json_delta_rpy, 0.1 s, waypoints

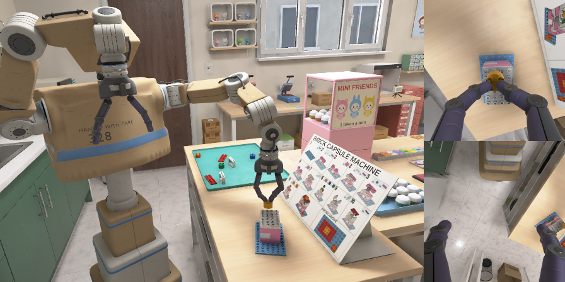R 343 -56 419, 0 0 -100, 0 100 0, 126, tips 0 -74 146, 0 74 147. L 490 348 131, 0 0 -100, 72 70 0, 6, tips 0 11 146, 0 -11 148. Base. Camera 1051 -283 629, -77 55 -33, 60 80 -4

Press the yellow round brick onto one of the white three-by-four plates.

{"right": {"position": {"x": 0.5, "y": 0.3, "z": -0.6}, "rotation": {"roll": 0.0, "pitch": -0.1, "yaw": 0.0}}, "left": {"position": {"x": -0.2, "y": 0.3, "z": -0.7}, "rotation": {"roll": -0.1, "pitch": 0.1, "yaw": 0.6}, "grip": 0.00, "thumb": {"thumb_x": 0.0, "thumb_y": -7.1, "thumb_z": -3.0}, "index": {"index_x": 0.0, "index_y": 12.0, "index_z": -5.0}}, "base": {"forward": 15.1, "left": -7.2, "turn_left": 0.1}}
